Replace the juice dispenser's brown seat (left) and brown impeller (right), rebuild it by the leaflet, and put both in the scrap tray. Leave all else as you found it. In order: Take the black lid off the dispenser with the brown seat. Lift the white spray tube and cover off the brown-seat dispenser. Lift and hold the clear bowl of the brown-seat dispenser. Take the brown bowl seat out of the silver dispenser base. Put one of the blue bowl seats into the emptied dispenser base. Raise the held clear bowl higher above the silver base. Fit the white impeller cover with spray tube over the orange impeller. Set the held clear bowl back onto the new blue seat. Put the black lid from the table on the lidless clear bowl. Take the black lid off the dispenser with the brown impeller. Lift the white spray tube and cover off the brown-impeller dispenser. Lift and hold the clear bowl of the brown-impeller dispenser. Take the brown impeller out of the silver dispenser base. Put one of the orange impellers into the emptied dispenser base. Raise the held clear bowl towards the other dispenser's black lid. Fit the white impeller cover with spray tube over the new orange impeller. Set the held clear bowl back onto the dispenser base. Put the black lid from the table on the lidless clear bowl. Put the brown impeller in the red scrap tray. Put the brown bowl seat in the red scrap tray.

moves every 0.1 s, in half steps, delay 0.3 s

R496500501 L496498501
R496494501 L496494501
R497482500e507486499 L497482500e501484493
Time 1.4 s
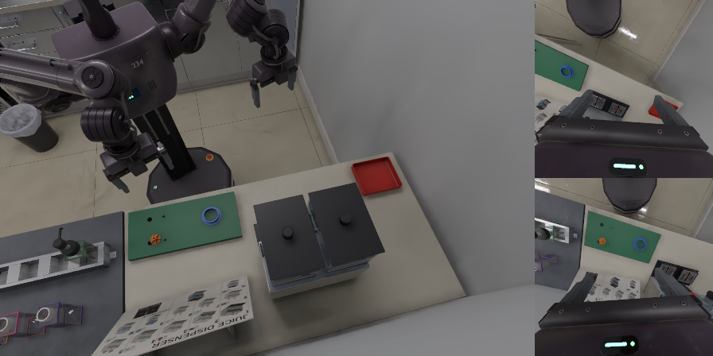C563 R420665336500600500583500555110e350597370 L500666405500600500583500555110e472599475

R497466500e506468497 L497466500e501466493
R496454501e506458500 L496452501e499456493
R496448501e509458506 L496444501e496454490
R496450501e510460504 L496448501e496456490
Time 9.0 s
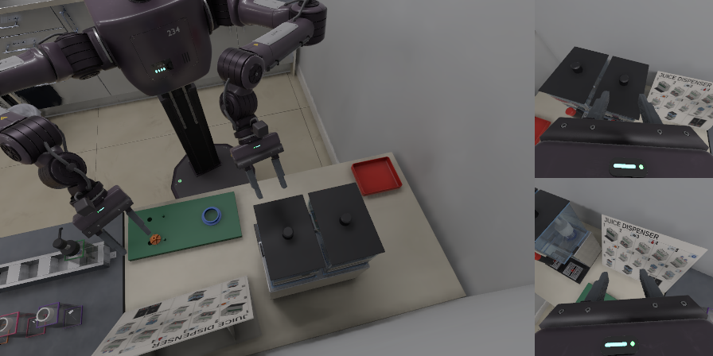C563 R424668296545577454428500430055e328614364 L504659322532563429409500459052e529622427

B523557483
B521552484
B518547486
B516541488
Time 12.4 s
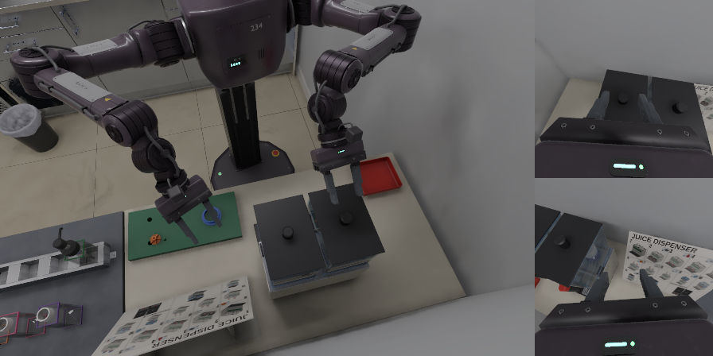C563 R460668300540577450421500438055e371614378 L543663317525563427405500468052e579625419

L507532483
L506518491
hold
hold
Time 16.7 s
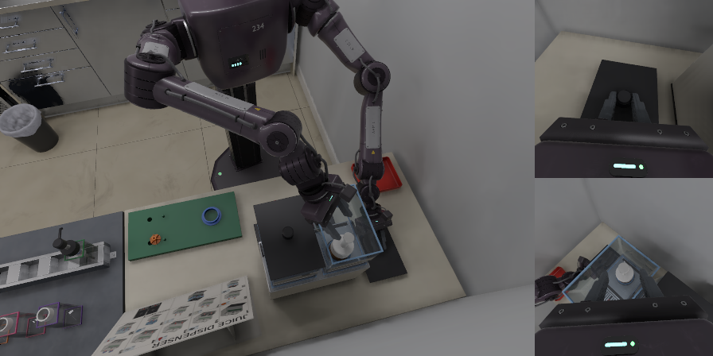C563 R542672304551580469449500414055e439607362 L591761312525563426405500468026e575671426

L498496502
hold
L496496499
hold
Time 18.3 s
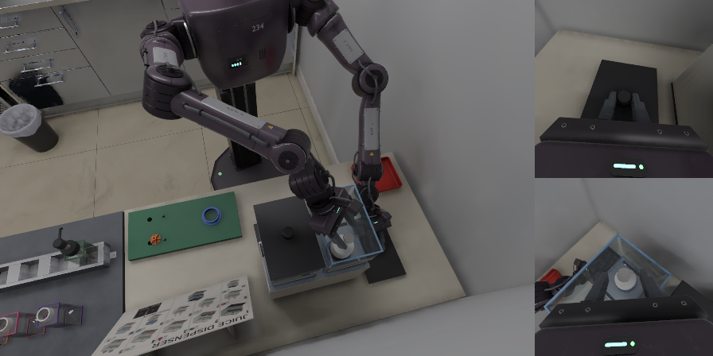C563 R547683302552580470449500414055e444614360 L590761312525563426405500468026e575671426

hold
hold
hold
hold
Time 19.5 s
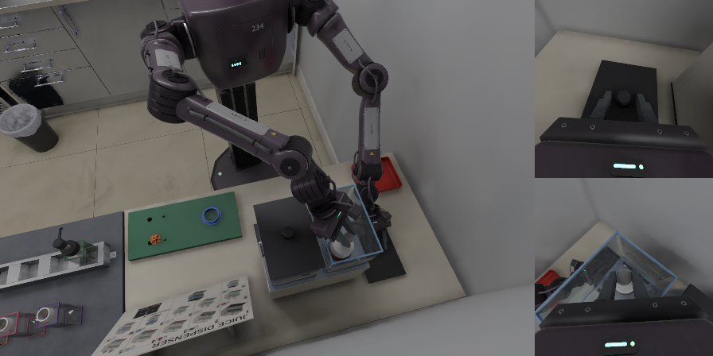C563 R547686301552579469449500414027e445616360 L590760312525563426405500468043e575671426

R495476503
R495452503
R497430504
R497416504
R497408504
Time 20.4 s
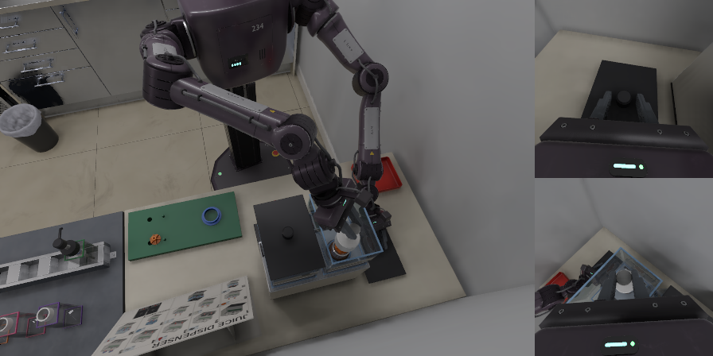C563 R547664301552579469449500414027e446605364 L590760312525563426405500468043e575671426

R502466572e487468514
R503480595
R505490605500498500500
R505498609
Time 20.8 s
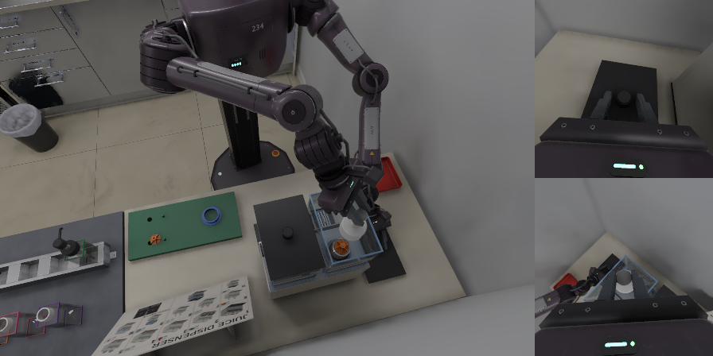C563 R548650310552579469449500414027e443598368 L590761312525563426405500468043e575671426

R503502607 L497494505
R498512604 L492476519
R491524596 L487452532
R488546581500498500500 L487428536
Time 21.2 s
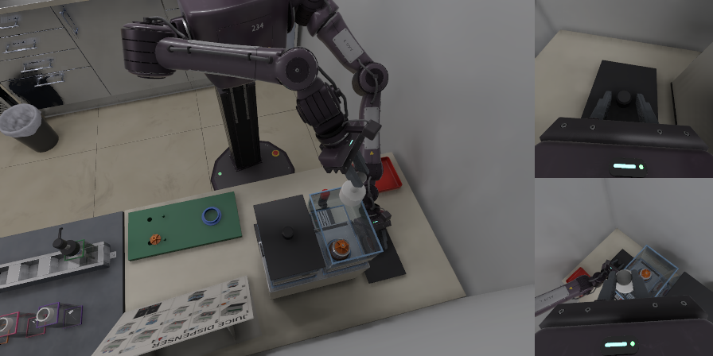C563 R549649331553579469449500414027e439593370 L590760312525563426405500468043e575670426

R485568562 L485412532502500500500e547446532
R485586544 L488400520504500501500
R485600532502498500500e514532482 L489396512506502501500
R488604528 L492394509508504502500
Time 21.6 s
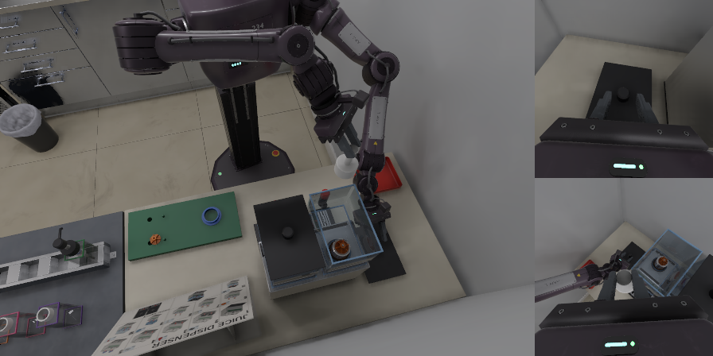C563 R548658351553579469450500413027e437594368 L588748319525563426405500468043e587661435

R490602529500498500500 L492394509508504502484
R492602529 L492392509507502504500
R493602527 L492392509507502504500
R489604526 L490392508510504502500
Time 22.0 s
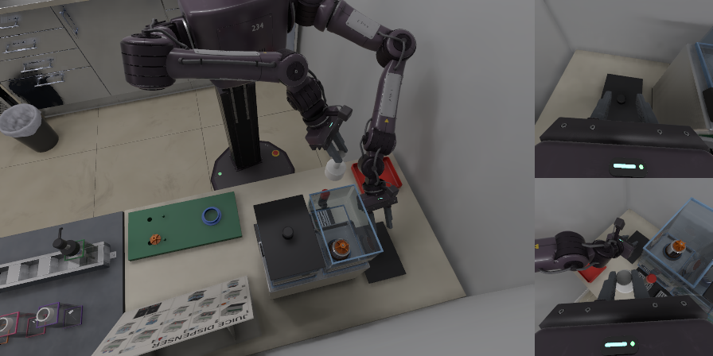C563 R546680358553580471451501413027e440602364 L586726322523566429405501470043e593649441

R487604526500498500500e531554490 L484394507510504502500
R487602524e530552494 L475396505510502502500
R487602522e528558493 L465400501510502502500e484450470
R486602520e527564495 L450404496509504504500
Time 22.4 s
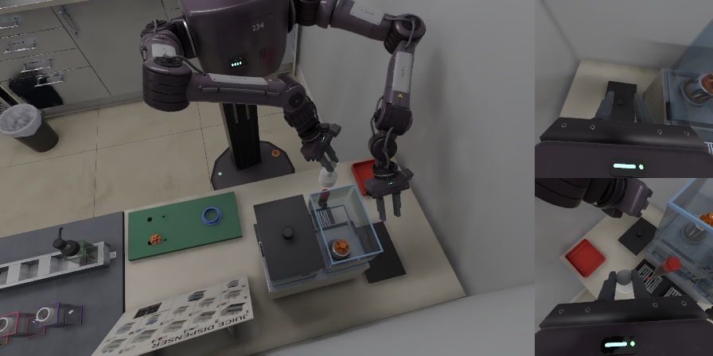C563 R545704364553580471451500413027e447614361 L585702324520571432404501472027e595640442

R487600516e525562499 L436412491509504504500
R491586513 L425428487510502502500
R495566505 L422446484508502502500
R496548501 L432472484
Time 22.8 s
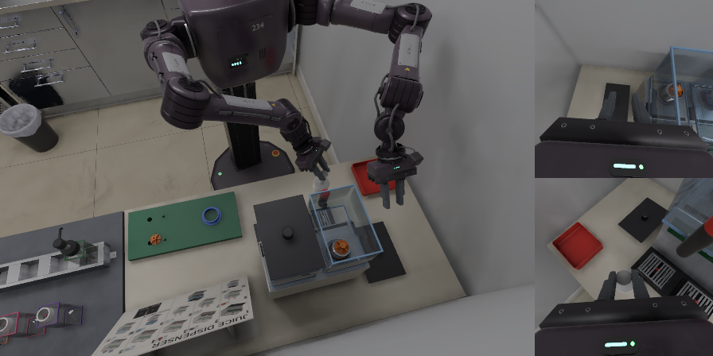C563 R542730368553580471452500412027e453627360 L574679323516576437403500475027e592630435

R496530501e501532496 L451492488502500500500
R499514504e497524495 L473500494
hold
R498500502
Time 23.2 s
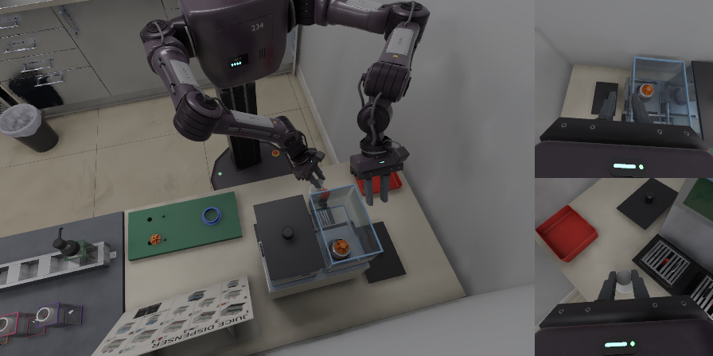C563 R542742369553580471452500412027e455636361 L560672320515579440403500476027e585625426

hold
hold
hold
L498500502
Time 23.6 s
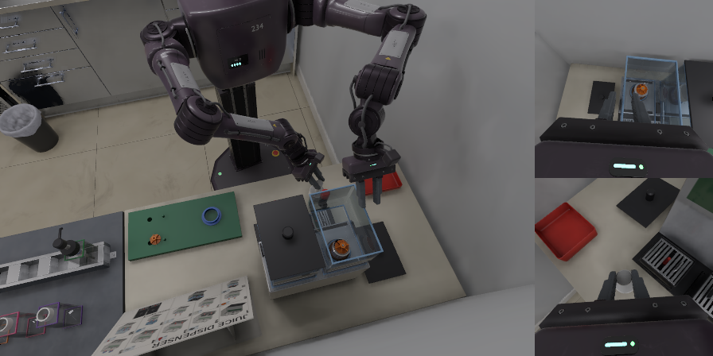C563 R542743369553580471452500412027e454637361 L559672319515579440403500476027e584625425

L498500500
hold
hold
hold
L496520497
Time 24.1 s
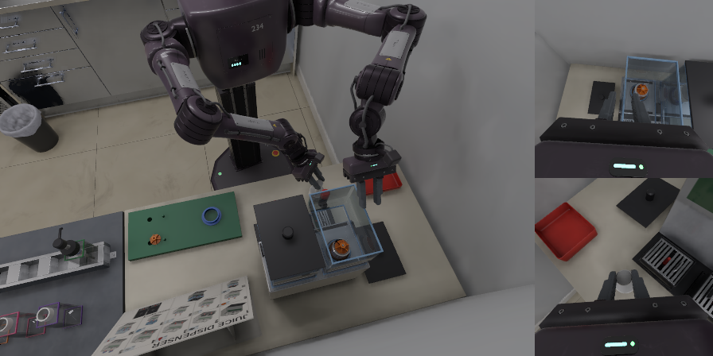C563 R542743369553580471452500412027e454637361 L559672319515579440403500476027e584625425

L497540493500502500500
L497544493
R498500502500500500517 L497540493500502500472
L497538495
L499530496
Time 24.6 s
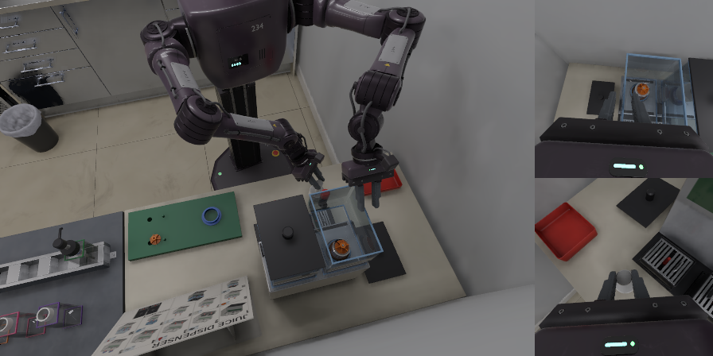C563 R542743369553580471452500412027e454637361 L559678318514579440403500477027e584629424

L498516498
hold
L497498504
hold
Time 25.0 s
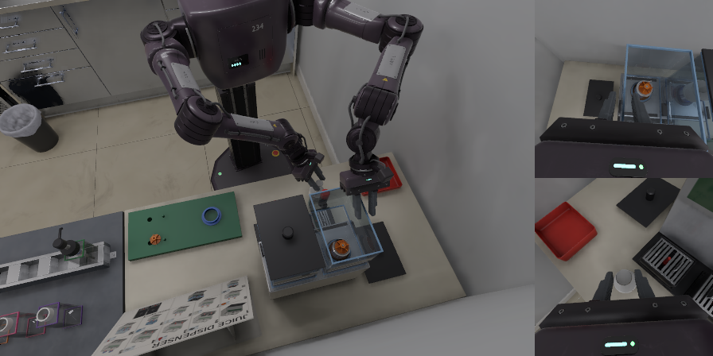C563 R542743369553580471452500412044e454637361 L559686316514579440403500477023e584632424

hold
hold
hold
hold
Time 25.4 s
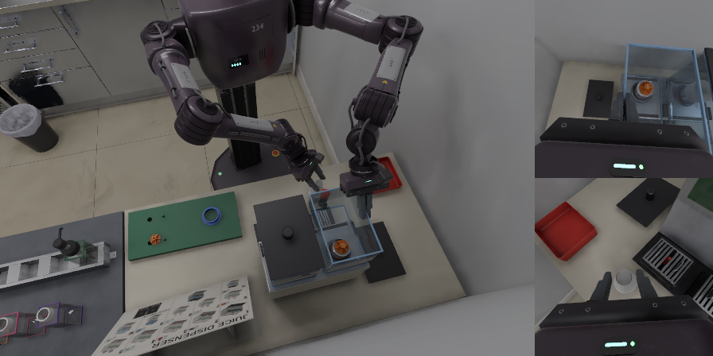C563 R542743369553580471452500412044e454637361 L559686316514579440403500477003e584632424

hold
R498498500 L497496504
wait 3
L495480503498500502500
L495462503
L496434501
R495494503 L495414503
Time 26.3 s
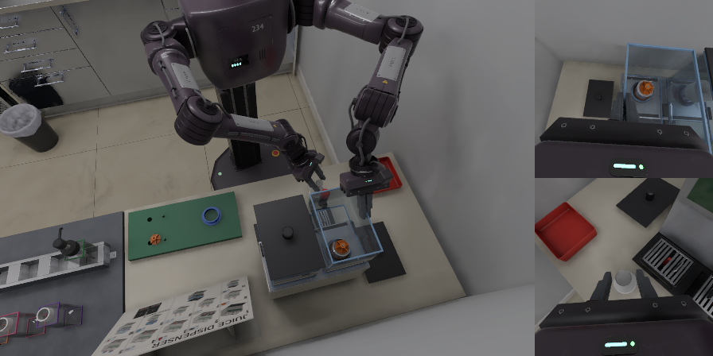C563 R542743369553580471452500412044e454637361 L560684316514579440403500477003e584632424

R488474508 L495412503
R480452508 L499424504
R480442496500504500500 L517444506e499478504
R488442479498508500500 L539462508e509484514
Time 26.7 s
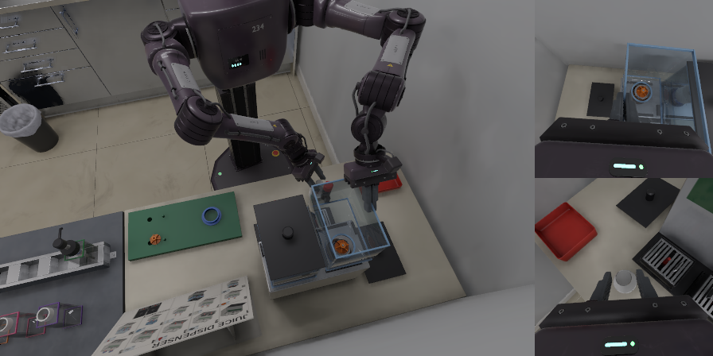C563 R541740369553580471452500412044e453635360 L560670317514579440403500478002e583625424

R499446455496518497500 L571480514498498502500e520494524
R505448436495530495500 L592492519
R509450426493536495500 L602498520
R511456427493536495539 L602502520500498502500
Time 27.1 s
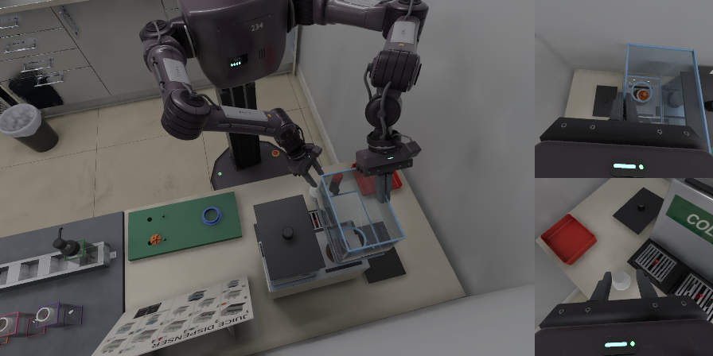C563 R539728364551579466445499416044e449628359 L569662318514579440403500477002e585621427

R508462428493536495500 L600504520
R504464429491536496500 L594506521
R504462429491536496500e532502515 L576504517498498500500
R506462430493536495500e534504515 L556500513
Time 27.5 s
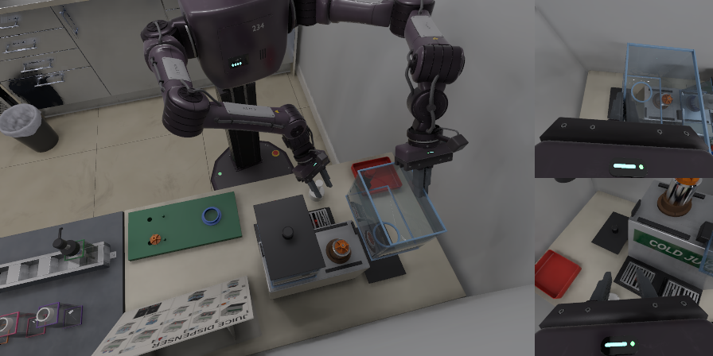C563 R542718347543575449425498434048e450627360 L593663322514579440403500477003e591623435

R506462428493536495500e535508517 L527496509
R505464425493536495500e539512520 L503494505
R504466419491536494500e544514525
R505470415491532494500
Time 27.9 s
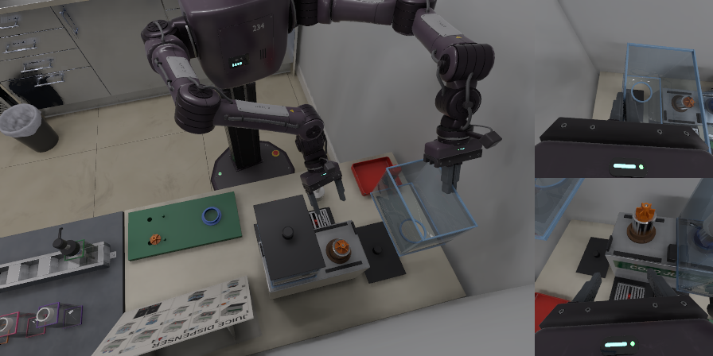C563 R544710330529570435409498458083e457627363 L607665324515579440403500476003e593624439

R502482427495522497500
R501496445498512498500
R498500469
R495498493498500500500 L493494503
